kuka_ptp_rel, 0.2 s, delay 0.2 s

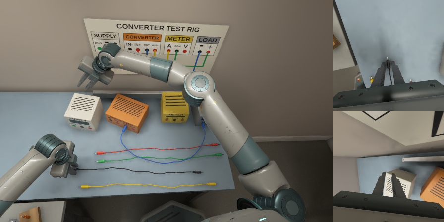R joints 100 -1 -101 46 -66 54 -102, 832 148 170, 30 49 -82, -48 -66 -58, 23. L joints 84 56 -88 114 85 -89 121, 543 308 13, 0 0 -100, 89 -46 0, 23. Torso joints 597. Base. Camera 196 141 931, 42 -31 -85, -45 -89 10

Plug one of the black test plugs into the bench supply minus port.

L: GRIP(0.3)
